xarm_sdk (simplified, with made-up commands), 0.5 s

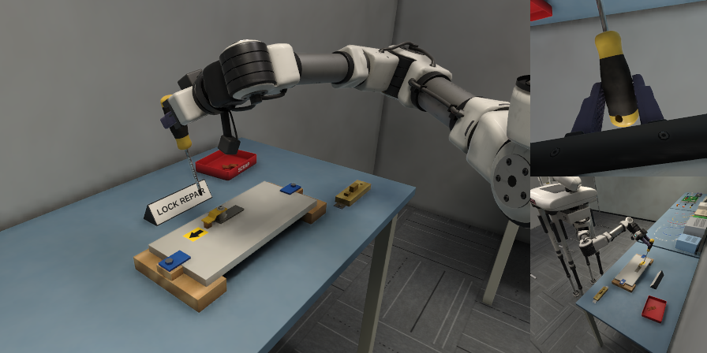R 767 195 261, 87 5 -48, -13 98 -15, 33. Base. Camera 163 506 459, 68 -59 -43, -65 -76 1
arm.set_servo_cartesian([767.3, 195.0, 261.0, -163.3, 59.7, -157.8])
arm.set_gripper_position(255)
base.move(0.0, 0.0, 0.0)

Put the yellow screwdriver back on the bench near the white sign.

arm.set_servo_cartesian([834.1, 278.7, 258.7, -160.2, 42.6, -143.0])
arm.set_gripper_position(0)
base.move(0.0, 0.1, 0.0)
